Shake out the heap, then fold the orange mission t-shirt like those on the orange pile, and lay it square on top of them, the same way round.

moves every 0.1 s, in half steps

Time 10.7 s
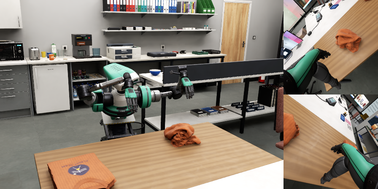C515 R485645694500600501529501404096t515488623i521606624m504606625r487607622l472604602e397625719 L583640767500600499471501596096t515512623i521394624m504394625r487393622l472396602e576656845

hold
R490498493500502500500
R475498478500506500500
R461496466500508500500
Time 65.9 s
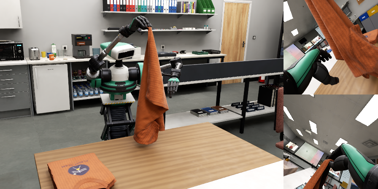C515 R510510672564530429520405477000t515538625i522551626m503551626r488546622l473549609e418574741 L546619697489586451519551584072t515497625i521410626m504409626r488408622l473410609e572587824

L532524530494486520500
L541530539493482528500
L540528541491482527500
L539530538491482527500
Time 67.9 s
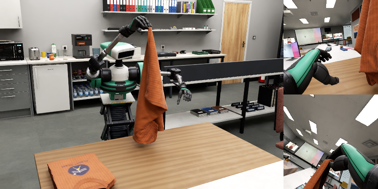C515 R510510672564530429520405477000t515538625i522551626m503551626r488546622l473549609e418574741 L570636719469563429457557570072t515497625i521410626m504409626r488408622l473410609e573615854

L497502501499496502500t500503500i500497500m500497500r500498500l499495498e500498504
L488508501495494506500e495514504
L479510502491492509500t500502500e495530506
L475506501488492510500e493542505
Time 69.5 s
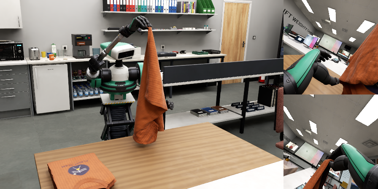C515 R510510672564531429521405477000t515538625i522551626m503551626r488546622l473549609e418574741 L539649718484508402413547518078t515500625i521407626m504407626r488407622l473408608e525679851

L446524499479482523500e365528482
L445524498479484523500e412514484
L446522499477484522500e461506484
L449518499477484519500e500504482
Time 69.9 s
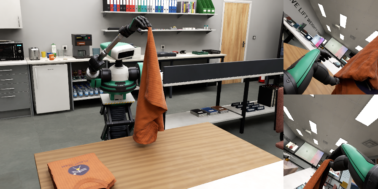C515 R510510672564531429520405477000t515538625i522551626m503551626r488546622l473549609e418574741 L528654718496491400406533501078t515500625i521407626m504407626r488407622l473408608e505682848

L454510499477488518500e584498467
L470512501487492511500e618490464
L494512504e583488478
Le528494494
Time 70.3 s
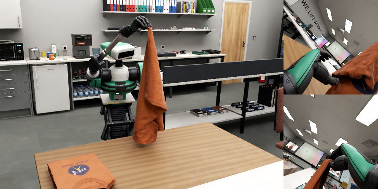C515 R510510672564531429521405477000t515538625i522551626m503551626r488546622l473549609e418574741 L524656718503484401404526493078t515500625i521407626m504407626r488407622l473408608e520681843

hold
hold
hold
hold
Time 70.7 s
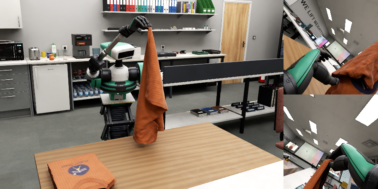C515 R510510672564530429520405477000t515538625i522551626m503551626r488546622l473549609e418574741 L524656718502484401404527493078t515500625i521407626m504407626r488407622l473408608e521681843

hold
hold
hold
hold
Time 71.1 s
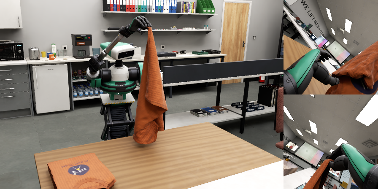C515 R510510672564530429520405477000t515538625i522551626m503551626r488546622l473549609e418574741 L524656718502484401404527493078t515500625i521407626m504407626r488407622l473408608e521681843

hold
hold
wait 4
L498496481
L500494462
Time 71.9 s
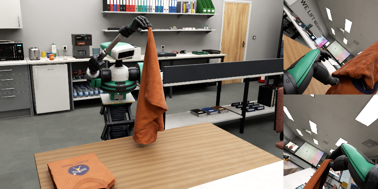C515 R510510672564530429520405477000t515538625i522551626m503551626r488546622l473549609e418574741 L524656717502484401404527493078t515500625i521407626m504407626r488407622l473408608e521681842

L498492443
L497492436
L497492431
L498492434e502494431
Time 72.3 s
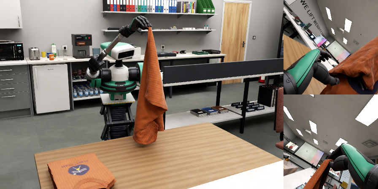C515 R510510672564531429520405477000t515538625i522551626m503551626r488546622l473549609e418574741 L524654704502484401404526493078t515500625i521407626m504407626r488407622l473408608e518682829

L499492441e517488437
L500492453e513488448
L500496473
L498498490
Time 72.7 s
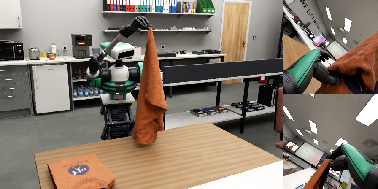C515 R510510672564531429520405477000t515538625i522551626m503551626r488546622l473549609e418574741 L524653694502484401404526493078t515500625i521407626m504407626r488407622l473408608e520680819

hold
hold
Lt500498500i500502500m500502500r500502500l500504501
Lt500496500i500504500m500505500r500504500l500506501
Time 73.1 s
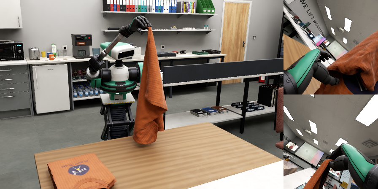C515 R510510672564530429520405477000t515538625i522551626m503551626r488546622l473549609e418574741 L523653694502484401404526493077t515499625i521407626m504407626r488407622l473410609e520680819

Lt500496500r500504500l499504500
Lt500496500i500504500m500505500r500504500l499500499
Lt500496500i500504500m500505500r500505500l499497498
Lt500496500i500504500m500505500l499497498
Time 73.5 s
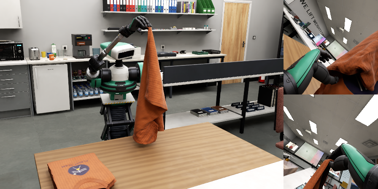C515 R510510672564530429520405477000t515538625i522551626m503551626r488546622l473549609e418574741 L523653694502484401404526493066t515494625i521413626m504414626r488413622l474418611e520680819

Lt500496500i500504500m500505500r500505500l499492498
Lt500496500i500504500m500505500r500505500
Lt500496500i500504500m500505500r500505500
Lt500496500i500505500m500505500r500505500
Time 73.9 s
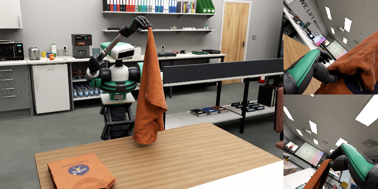C515 R510510672564530429520405477000t515538625i522551626m503551626r488546622l473549609e418574741 L524653694502484401404526493055t515489625i521418626m504420626r488419622l473410609e520680819

Lt500496500i500505500m500506500r500505500
Lt500496500i500505500m500506500r500505500
Lt500496500i500505500m500506500r500505500
Lt500496500i500506500m500506500r500505500
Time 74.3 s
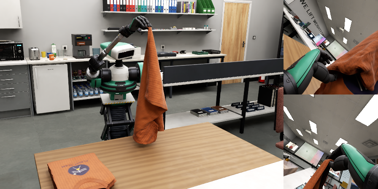C515 R510510672564530429520405477000t515538625i522551626m503551626r488546622l473549609e418574741 L524653694502484401404526493044t515485625i521424626m504427626r488425622l473410609e520680819

Lt500496500i500506500m500506500r500506500
Lt500496500i500506500m500506500r500506500
Lt500496500i500506500m500506500r500506500
Lt500496500i500506500m500506500r500506500
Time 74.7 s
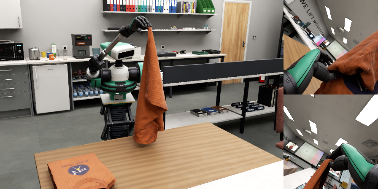C515 R510510672564530429520405477000t515538625i522551626m503551626r488546622l473549609e418574741 L524653694502484401404526493031t515480625i521432626m504435626r488433622l473410609e520680819

Lt500495500i500506500m500506500r500506500
Lt500495500i500506500m500506500r500506500
Lt500495500i500506500m500506500r500506500
Lt500495500i500506500m500506500r500506500
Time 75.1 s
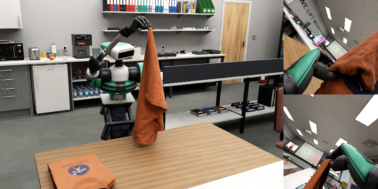C515 R510510672564530429520405477000t515538625i522551626m503551626r488546622l473549609e418574741 L524653694502484401404526493018t515474625i521440626m504443626r488440622l472410609e520680819

Lt500495500i500507500m500506500r500506500
Lt500495500i500507500m500506500r500506500
Lt500495500i500507499m500506499r500506499
Lt500495500i500507498m500505499r500506499
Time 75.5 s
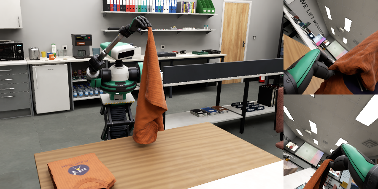C515 R510510672564530429520405477000t515538625i522551626m503551626r488546622l473549609e418574741 L524653694502484401404526493004t515468625i521448626m504451626r488448622l472410609e520680819

Lt500495500r500505500
Lt500494500i500503499
Lt500493500
Lt499492499
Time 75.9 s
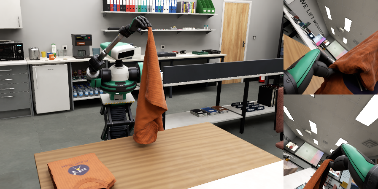C515 R510510672564530429520405477000t515538625i522551626m503551626r488546622l473549609e418574741 L524653694502484401404526493000t516465626i521450625m504453626r488453622l472410609e520680819

Li500502500
Lt501482493i499508497m500505497
Lt503469486i498515493m501509495l500501500
Lt505460479i497520490m501511494
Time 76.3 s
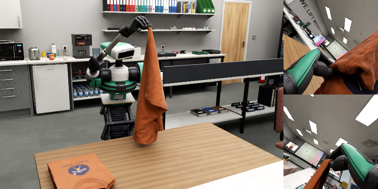C515 R510510672564530429520405477000t515538625i522551626m503551626r488546622l473549609e418574741 L524653694502484401404526493000t515463625i521451625m505453625r488453622l472410609e520680819

Ll500502501
Ll500502501
hold
Ll501500500
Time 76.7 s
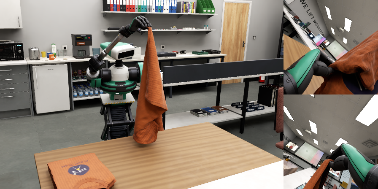C515 R510510672564530429520405477000t515538625i522551626m503551626r488546622l473549609e418574741 L524653694502484401404526493000t516461625i522450626m505453626r488453622l472412610e520680819

Ll500499500
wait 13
R490502497 L508484502503500495500
R481506493502500501500 L516466504505500489500
R473510491 L523452507509500487500
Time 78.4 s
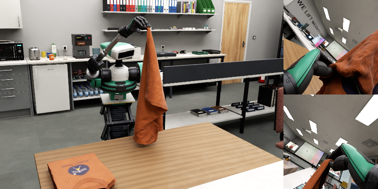C515 R508511671564531429521405477000t515538625i522551626m503551626r488546622l473549609e416575740 L526649695502486401405531494000t516461625i522450626m505453626r488453622l472412610e521680819

R471512490504500502500 L525448508510502485500
R470512489 L525444508509502482500
R466512487503500504500 L528438507510502480500
R464516486e462510487 L531432509511500479500e542486501
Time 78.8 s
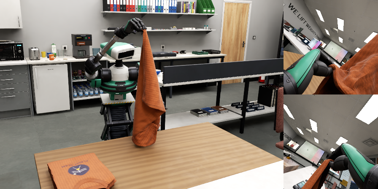C515 R501514668563533430522406475000t515538625i522551626m503551626r488546622l473549609e411577737 L531638696499494400410543498000t516461625i522450626m505453626r488453622l472412610e526679821

R460516486503500504500 L533428510514502478500e550480499
R458518485 L536424509514502478500e558474496
R458518485504500502500 L536420509514502478500e564468493
R455520482504500502500 L539418511515502476500e573458493
